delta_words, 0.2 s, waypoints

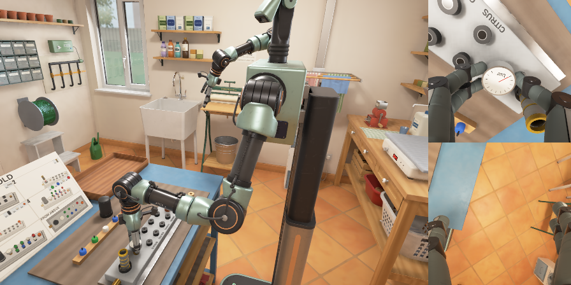R -44 302 1337, -35 90 26, -6 -29 95, 126, tips 0 -75 146, 12 74 147, -12 74 147. L -250 659 641, 1 100 0, 40 0 -92, 33, tips 0 26 145, 12 -24 146, -12 -25 146. Base. Camera 745, 1 39 92, 100 -3 0

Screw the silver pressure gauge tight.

R left 1 tipaway 0 L left 3 cw 16 close 14t500496499i500503499m500503499 B500500500
